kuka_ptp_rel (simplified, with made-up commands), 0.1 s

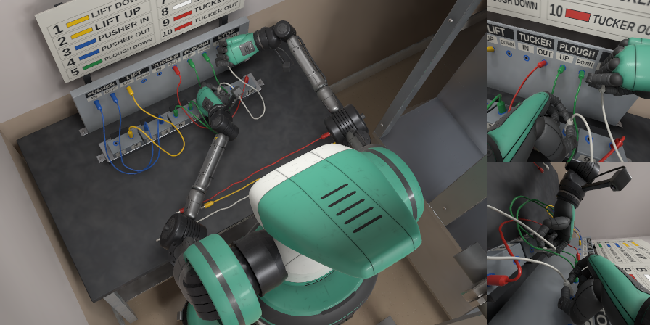R joints 48 20 -15 53 83 -72 -122, 658 -170 139, 65 29 -70, -25 95 17, 1, tips 22 34 107, 19 56 108, 7 45 62, -10 43 56, -22 42 51. L joints 37 0 -55 71 -15 -48 113, 594 -128 71, 40 -63 -66, -87 -49 -5, 2, tips 18 -34 107, 18 -57 109, 6 -45 63, -10 -44 55, -22 -42 50. Torso joints 359. Base. Camera -141 326 1492, 31 -26 -91, -51 -86 7

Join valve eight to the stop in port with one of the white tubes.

R: PTP_REL {A1 0.11, A2 -0.06, A3 -0.02, A4 -0.22, A5 -0.01, A6 0.00, A7 -0.09}
R: GRIP(0.0)
L: PTP_REL {A1 -0.04, A2 0.02, A3 0.03, A4 -0.22, A5 -0.05, A6 0.25, A7 0.06}
L: GRIP(0.2)
